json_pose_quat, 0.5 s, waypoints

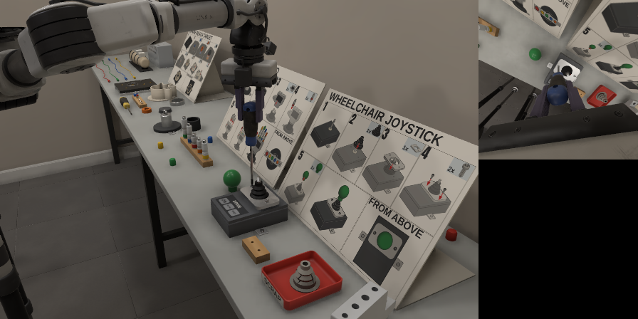R 669 -288 238, 0 0 -100, 56 -83 0, 31. Base. Camera 172 -988 541, 50 75 -43, 82 -57 -4
{"arm": {"position": [0.669, -0.288, 0.238], "rotation": [0.002, -0.956, -0.292, 0.000], "gripper": 0.031}, "base": [0.000, 0.000, 0.000]}

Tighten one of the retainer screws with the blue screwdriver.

{"arm": {"position": [0.667, -0.288, 0.239], "rotation": [0.002, -0.673, -0.739, 0.000], "gripper": 0.022}}
